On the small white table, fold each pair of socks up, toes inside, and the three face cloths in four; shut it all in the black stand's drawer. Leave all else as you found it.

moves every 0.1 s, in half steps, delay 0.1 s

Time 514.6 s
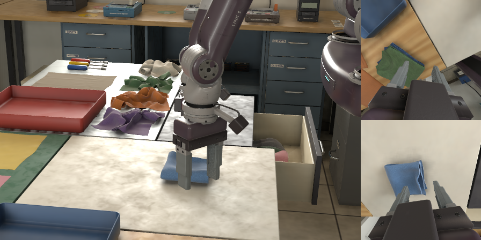C520 R509645607498599488512512598064e541527616 L511622500500600500579500561062e546505510

R498480472511500499500
R498482464511500499500
R498484458509500498500
R496486451509500498500
R496488451507500498500
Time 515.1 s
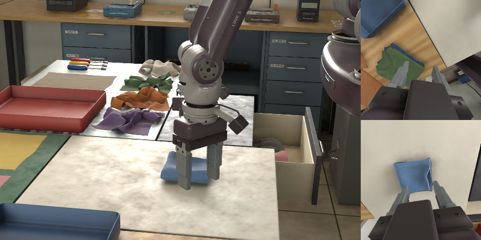C520 R508641598499600497512503599064e542524607 L511622500500600500579500561062e546505510

R499492468504500499500
R501496488
hold
hold
hold
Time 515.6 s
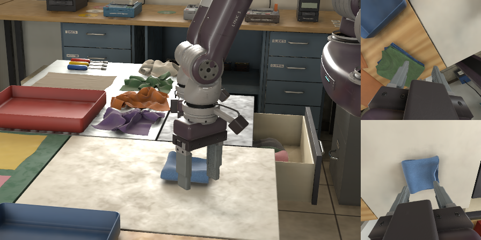C520 R507640592500600500512500599064e543524601 L511622500500600500579500561062e546505510

hold
R500508485504500501497
R499520468508500500496
R499524460513500500500
R498524464513500500500
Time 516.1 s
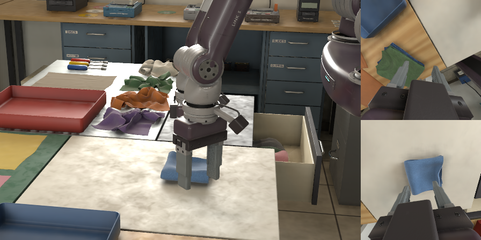C520 R506643588500600504512496599060e543527598 L511622500500600500579500561062e546505510

R498522470511500499500
R499522475509500498496
R501522482506500500500
R501524490504500501500
R502524494504500501500
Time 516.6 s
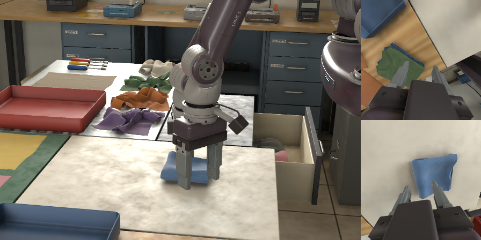C520 R506649581502599513512487598056e544536590 L511622500500600500579500561062e546505510

R502524499504500499500
R502524501504500499500
R503524503
R501522502502498501500
R502518501
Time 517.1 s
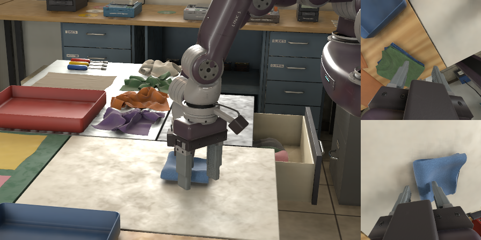C520 R506656580503599516512484598056e543544588 L511622500500600500579500561062e546505510

R504516501
R502514501
R501514502
R502510501
R502506501
